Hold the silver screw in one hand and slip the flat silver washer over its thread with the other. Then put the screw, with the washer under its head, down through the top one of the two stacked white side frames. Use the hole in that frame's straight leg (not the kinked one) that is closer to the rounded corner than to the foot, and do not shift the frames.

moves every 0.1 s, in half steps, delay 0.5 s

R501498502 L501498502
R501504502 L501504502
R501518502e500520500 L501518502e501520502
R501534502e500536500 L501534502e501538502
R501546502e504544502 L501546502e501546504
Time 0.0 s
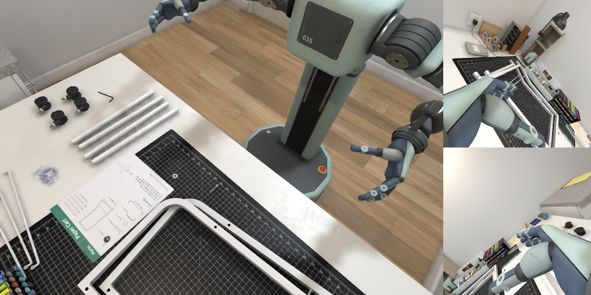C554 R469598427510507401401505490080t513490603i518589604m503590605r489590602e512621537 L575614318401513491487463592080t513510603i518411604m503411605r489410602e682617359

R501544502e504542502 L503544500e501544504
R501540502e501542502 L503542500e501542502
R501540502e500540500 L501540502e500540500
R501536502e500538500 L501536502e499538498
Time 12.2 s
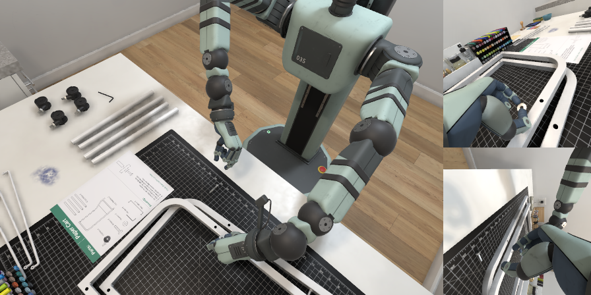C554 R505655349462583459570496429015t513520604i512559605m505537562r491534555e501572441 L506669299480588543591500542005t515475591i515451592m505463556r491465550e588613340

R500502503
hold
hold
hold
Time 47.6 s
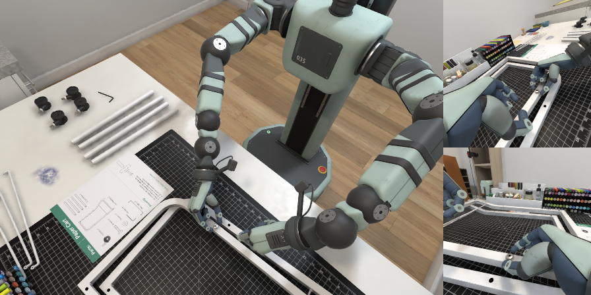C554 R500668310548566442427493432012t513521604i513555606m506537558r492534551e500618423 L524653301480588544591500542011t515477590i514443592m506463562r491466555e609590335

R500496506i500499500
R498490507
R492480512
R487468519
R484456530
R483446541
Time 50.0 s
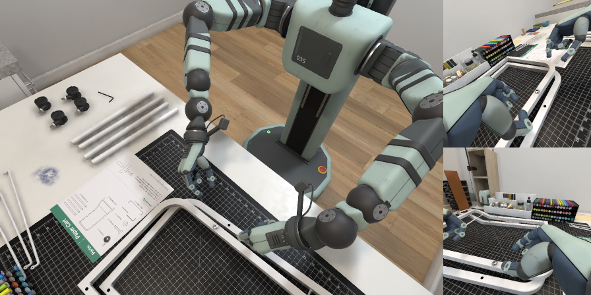C554 R495649326548566442427493432014t513521604i513558605m506536562r492534555e488601439 L524653301480588544591500542011t515477590i514443592m506463562r491466555e609590335

done
